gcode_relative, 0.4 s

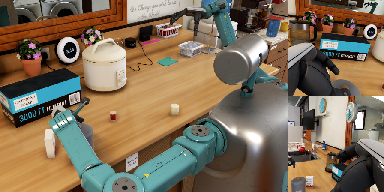R 518 -181 459, -21 75 -62, 71 56 43, 96, tips 15 -12 123, 21 106 124, 4 106 125. L 487 418 246, 29 -71 -63, -94 -32 -8, 21, tips 15 -21 124, 16 -72 125, 6 -43 75. Camera -321 828 827, 64 -59 -49, -67 -74 2

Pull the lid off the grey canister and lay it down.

T1 G91 G1 X0.0 Y0.1 Z0.0
T2 G91 G1 X40.6 Y-1.9 Z-46.1 A-3.9 B2.9 C-7.6 S22.2
